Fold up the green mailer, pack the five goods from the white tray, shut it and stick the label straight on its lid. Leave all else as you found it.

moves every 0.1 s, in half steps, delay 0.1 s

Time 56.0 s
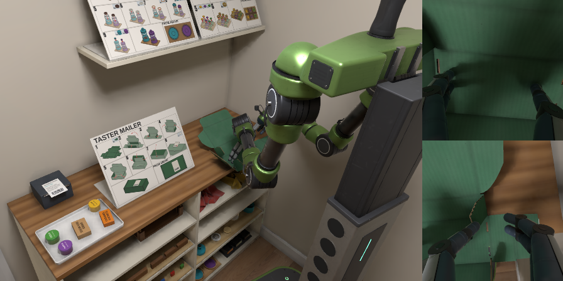C534 R581725615479595524575500567041t500469646i512527647m488528647e646687538 L559741583491599508574501567126t500576645i512427646m488425646e563688481

R569478510506508506500t500494500i500507500m500507500
R546486507492532502500t500485500i500516500m500515500 Lm500517505
R523496500479554496500t500478500i500523500m500523500 Lt500496502
R508500498468570493500t500474500i500527500m500527500
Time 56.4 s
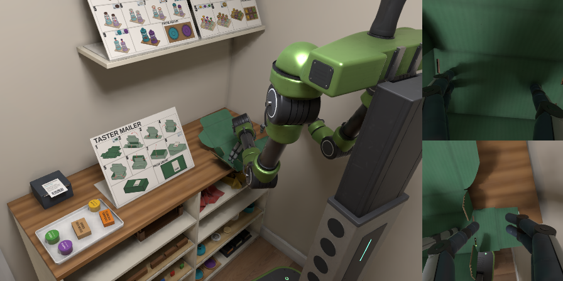C534 R592721617477594527578501563050t500466646i512533647m488533647e650689535 L559741583491599508574502567126t500575645i512427646m488425647e563688481

R501502495464574494500t500475500i500525500m500528500 Lm500518505
R500502493463576496500t500477500i500523500m500522500
R500502493462578499500m500514500
R500502493462578502500t500490499i500511499m500509499
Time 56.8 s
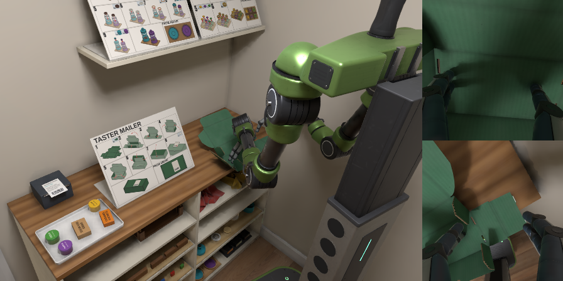C534 R594722616490599514597507521118t500432647i512567648m488567647e650688535 L559741583491599508574502567126t500576645i512427646m488425646e563688481

R500500493462578506500t500495499
R500502493461576509500
R503502493462576514500 Lt500495502m500518505
R503502493461576516500
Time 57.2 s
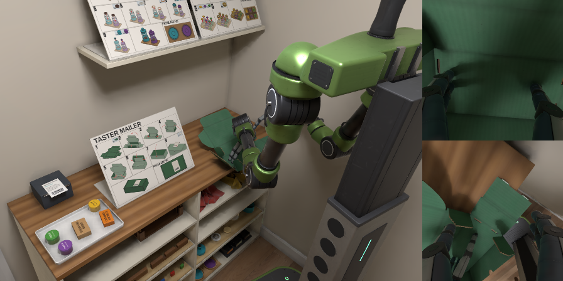C534 R594722614490599498598510482126t500425645i512574647m488573647e650688536 L559741583491599508574501567126t500576645i512427646m488425646e563688481

R503502493462576518500
R502502492462574522500 Lm500519505
R500502493468566521500
R500500496479544515500
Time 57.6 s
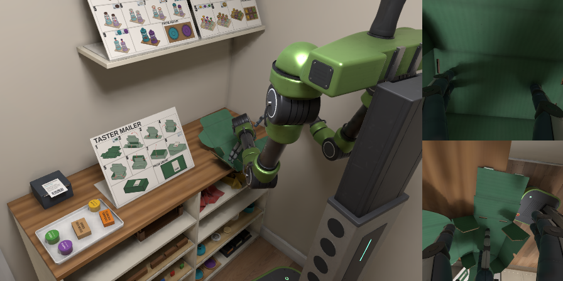C534 R594722613476596484580510441126t500425645i512574647m488573647e652689533 L559741583491599508574501567126t500575645i512427646m488425646e563688481

Lt500495502
hold
Lm500520506
hold
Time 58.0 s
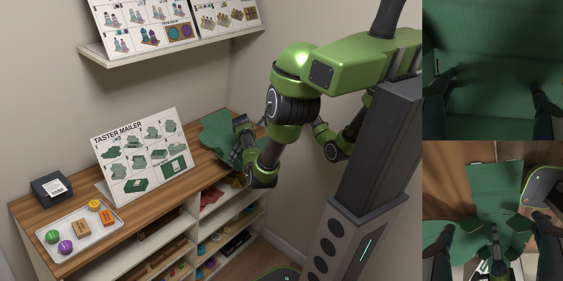C534 R594722612467592481567509426126t500425645i512574647m488573647e653690531 L559741583491599508574501567126t500576645i512427646m488425646e563688481

hold
Rt500497499i500503499m500504499
Rt500488494i500512494m500513494 Lt500494502
Rt500479487i500521487m500522487
Rt500476483i500524484m500524484 Lm500521507
Rt500482486i500519486m500519486
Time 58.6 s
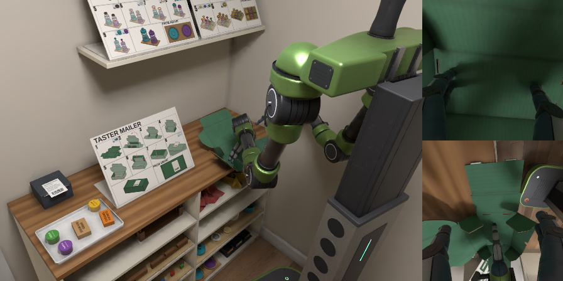C534 R594722612467592481567509426126t500415641i512584642m488584642e653690531 L559741583491599508574501567126t500575645i512427646m488425646e563688481

hold
hold
Lm500522506
R500502500
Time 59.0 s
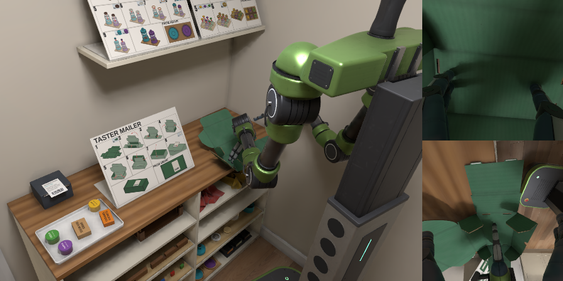C534 R594722612467592481567509426126t500397627i512602629m488602629e653690531 L559741583491599508574502567126t500575645i512427646m488425647e563688481

R495522496497500502500
R488546491491500505500
R482568485485500506500 Lt500494503
R478578483485500509500
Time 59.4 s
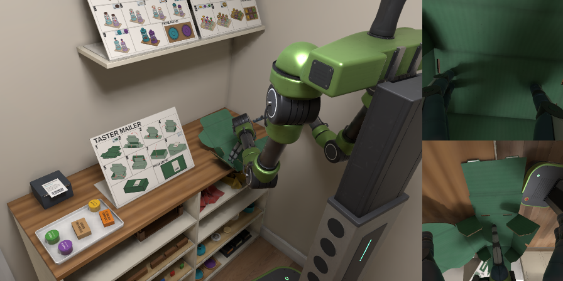C534 R593726612465591478567508426126t500397627i512602629m488602629e653690531 L559741583490599508574502567126t500575645i512427646m488425647e563688482

R473592479482500513500
R468602473481500518500 Lm500522505
R464586468478500522500
R463554466478500525500
